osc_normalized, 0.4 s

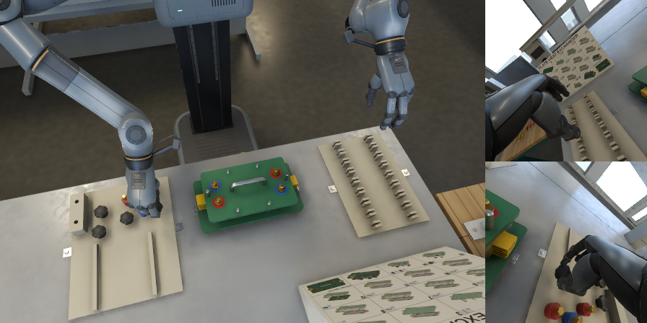R 586 -246 51, 0 -1 -100, 97 -25 0, 13, tips 15 25 123, 25 65 125, 6 44 65, -13 42 58. L 557 341 240, 18 0 -98, -98 0 -18, 67, tips 16 -5 124, 27 -88 125, 6 -88 125, -13 -40 67. Base. Camera 942 -108 803, -50 14 -86, 24 97 2

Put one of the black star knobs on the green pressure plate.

[0.043, 0.146, 0.460, -0.001, 0.003, 0.035, 1.00, 0.000, 0.000, 0.000, 0.000, 0.000, 0.000, 0.000, 0.006, -0.005, -0.001, 0.007, -0.006, 0.000, 0.000, 0.000, 0.000, 0.000, 0.000, -0.40, 0.000, 0.000, 0.000, 0.000, 0.000, 0.000, 0.000, 0.000, 0.000, 0.000, 0.000, 0.000, 0.000, 0.000, 0.000]
